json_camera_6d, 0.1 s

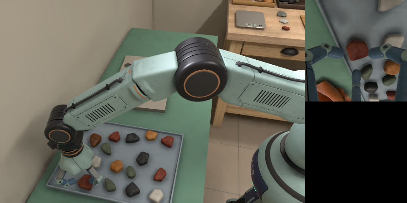R -214 237 796, 1 72 69, 86 -37 36, 48, tips 0 -32 133, 28 16 133, -28 16 132. Base. Camera 765, -1 -72 -69
{"arm": {"position": [-0.214, 0.237, 0.796], "rotation": [-0.517, -0.588, 0.622, 0.856, -0.367, 0.364], "gripper": 0.048, "thumb": [0.000, -0.032, 0.133], "index": [0.028, 0.016, 0.133], "middle": [-0.028, 0.016, 0.132]}, "base": [0.000, 0.000, 0.000]}

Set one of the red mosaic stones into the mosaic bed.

{"arm": {"position": [-0.214, 0.239, 0.800], "rotation": [-0.517, -0.588, 0.622, 0.856, -0.367, 0.365], "gripper": 0.053, "thumb": [0.000, -0.035, 0.137], "index": [0.033, 0.019, 0.139], "middle": [-0.032, 0.018, 0.138]}, "base": [0.000, 0.000, 0.000]}
